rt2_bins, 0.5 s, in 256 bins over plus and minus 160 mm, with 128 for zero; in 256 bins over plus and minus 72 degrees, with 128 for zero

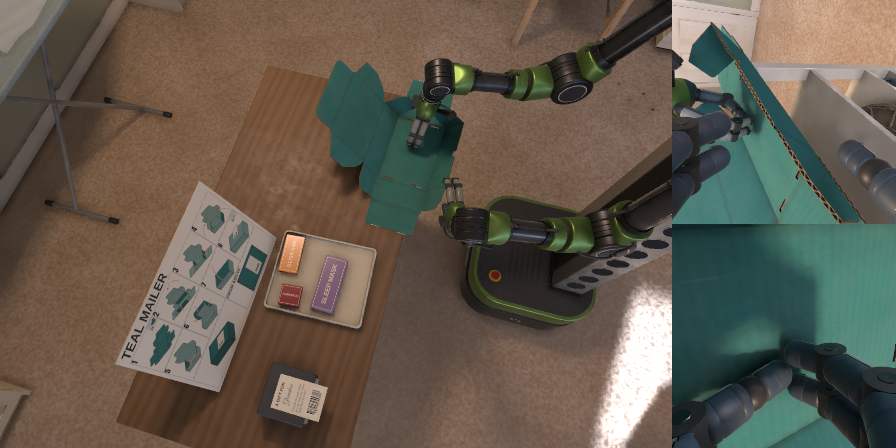R 594 -7 17, 10 50 -86, 3 86 50, 0, tips 0 -4 143, 12 9 147, -12 9 146. L 470 169 66, 24 -83 -50, -14 48 -86, 66, tips 0 42 145, 12 -40 147, -12 -41 147. Base. Camera 602 766 1197, 11 -36 -93, -96 -27 -1

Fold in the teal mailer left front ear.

0 127 127 125 128 128 131 225 128 123 129 128 128 128 128 128 128 143 134 133 128 128 122 122 128 128 128 128 128 128 128 128 128 128 128 128
